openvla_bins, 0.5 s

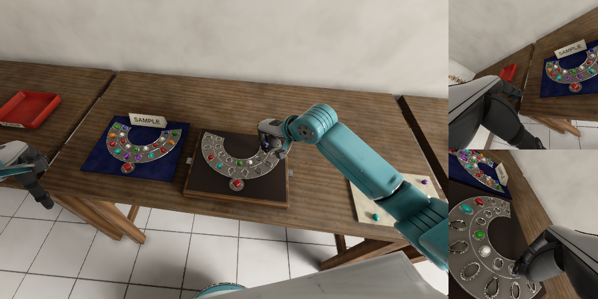R 127 -6 671, 0 59 81, -53 -68 50, 0, tips 15 39 125, 17 51 126, 6 43 72. L -371 63 445, -1 59 81, 53 69 -50, 96, tips 15 12 123, 21 -106 124, 4 -106 125. Base. Head -12 53. Camera 593, 0 -60 -80

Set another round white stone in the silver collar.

173 110 105 128 137 139 30 128 117 128 126 139 128 128 128 131 128 128 128 128 128 128 255 128 128 128 128 128 128 128 128 128 128 128 128 128 128
